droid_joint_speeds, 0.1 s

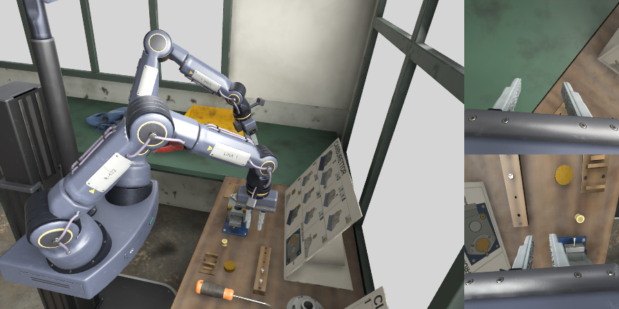R joints -37 55 -14 72 -7 63 -58, 519 39 99, 0 0 -100, -100 0 0, 24. L joints 55 13 35 104 136 -42 -146, 447 455 158, 32 21 -93, 55 -84 0, 63. Torso joints 455. Base. Camera 564 -691 757, -14 85 -50, 98 20 5

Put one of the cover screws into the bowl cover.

[0.33, 0.01, -0.19, 0.06, 0.09, -0.19, -0.47, 0.78, 0.00, 0.00, 0.00, 0.00, 0.00, 0.00, -0.01, 0.43, -0.001, 0.000, 0.000, 0.00]
